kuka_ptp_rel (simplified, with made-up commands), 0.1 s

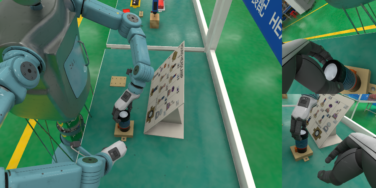R joints 29 97 -58 120 133 -32 -37, 301 -308 183, -27 40 -88, 83 56 0, 12, tips 16 28 124, 15 66 125, 6 43 74. L joints 73 3 -94 81 102 -62 -62, 323 -102 128, 0 1 -100, 66 75 1, 50, tips 16 -14 124, 24 -79 125, 7 -80 125. Torso joints 380. Base. Camera 414 -670 904, -2 67 -75, 100 4 1

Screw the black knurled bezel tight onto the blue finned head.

R: PTP_REL {A1 -0.01, A2 0.03, A3 0.01, A4 0.08, A5 -0.07, A6 0.05, A7 0.08}
R: GRIP(11.6)
L: PTP_REL {A1 -0.03, A2 -1.74, A3 0.23, A4 -2.61, A5 0.82, A6 -3.26, A7 -5.07}
L: GRIP(35.7)
